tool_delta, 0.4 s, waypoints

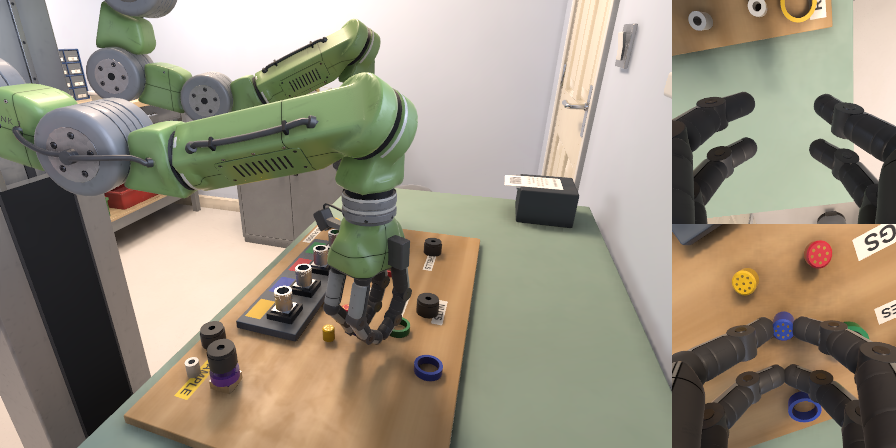R 33 330 429, 0 100 0, 73 0 68, 10, tips 18 -13 147, 18 13 147, -18 6 143, -18 -6 143. L 38 267 884, 0 100 0, -85 0 53, 40, tips 18 28 147, 18 -28 147, -18 -28 146, -18 28 147. Base. Camera 374, -1 40 91, 100 2 0

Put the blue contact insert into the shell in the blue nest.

R559507461500500500490t500509497i500487495m500496498r500504498 L500500500500500500501t500500500i500499500m500500500r500500499 B500500500
